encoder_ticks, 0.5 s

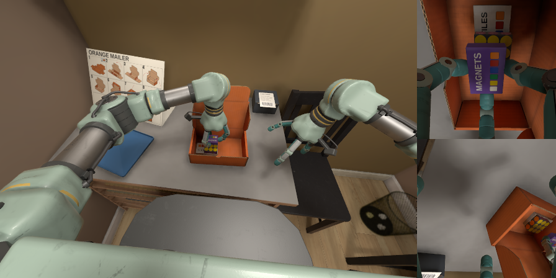R joints 64 55 -62 112 120 -105 -5, 458 -236 138, 3 28 -96, -3 96 28, 142, tips 0 -82 147, 71 41 147, -71 41 146. L joints 73 15 -78 90 115 -120 -36, 502 22 99, -1 0 -100, 86 52 -1, 39, tips 0 29 146, 25 -15 146, -22 -12 146. Torso joints 406. Base. Head 5 52. Camera 102 4 614, 61 6 -79, 9 -100 0
2775,2671,1342,3322,3411,853,1986,142,0,-82,147,71,41,147,-71,41,146,2879,2214,1161,3069,3352,684,1642,39,0,29,146,25,-15,146,-22,-12,146,406,0,0,2048,2105,2640

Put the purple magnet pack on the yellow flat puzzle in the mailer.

2775,2672,1342,3322,3411,853,1985,142,0,-82,146,71,41,147,-71,41,147,2818,2198,1173,3020,3262,714,1581,25,0,15,141,10,0,138,-13,-6,142,406,0,0,2048,2107,2639
